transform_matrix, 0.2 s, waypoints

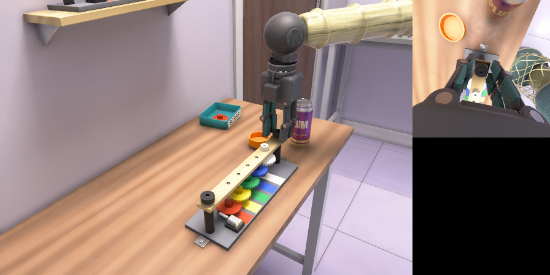R 681 -125 106, 0 0 -100, -100 -7 0, 35. Camera 294 456 488, 65 -57 -50, -69 -72 -6
matrix: 0.074 -0.997 0.003 0.681 -0.997 -0.074 0.004 -0.125 -0.003 -0.003 -1.000 0.106; gripper: 0.035

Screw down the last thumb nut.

matrix: 0.076 -0.997 0.003 0.681 -0.997 -0.076 0.004 -0.125 -0.004 -0.003 -1.000 0.106; gripper: 0.000
